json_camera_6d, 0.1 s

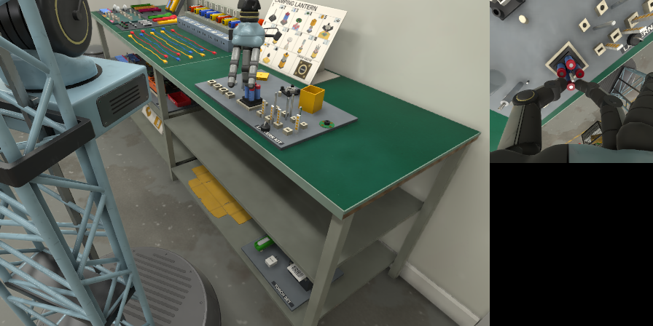R 11 -282 1025, -1 88 48, -18 47 -86, 12, tips 0 -19 175, 30 126 155, 0 16 177, -30 126 155. Camera 1288, 2 -80 -60
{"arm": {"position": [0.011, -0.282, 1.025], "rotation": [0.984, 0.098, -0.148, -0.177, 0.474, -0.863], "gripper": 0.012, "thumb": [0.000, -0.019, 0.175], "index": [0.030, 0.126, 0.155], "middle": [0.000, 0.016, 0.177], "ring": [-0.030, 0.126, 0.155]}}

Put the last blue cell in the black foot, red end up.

{"arm": {"position": [0.011, -0.276, 1.030], "rotation": [0.984, 0.098, -0.148, -0.177, 0.474, -0.862], "gripper": 0.000, "thumb": [0.000, -0.008, 0.171], "index": [0.030, 0.126, 0.155], "middle": [0.000, 0.003, 0.172], "ring": [-0.030, 0.126, 0.155]}}
